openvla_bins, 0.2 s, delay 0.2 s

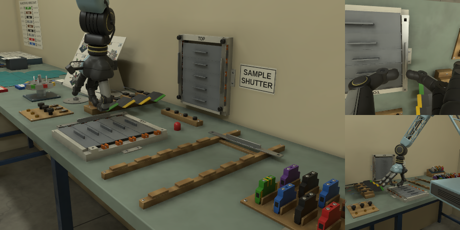R -244 -27 1126, -8 91 40, -57 -37 73, 16, tips 0 -21 158, 30 124 157, 0 18 160, -30 124 158. Camera 1225, 0 -96 -29

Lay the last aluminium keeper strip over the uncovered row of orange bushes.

166 129 113 127 161 136 26 128 128 128 128 128 128 128 128 128 128 128 128
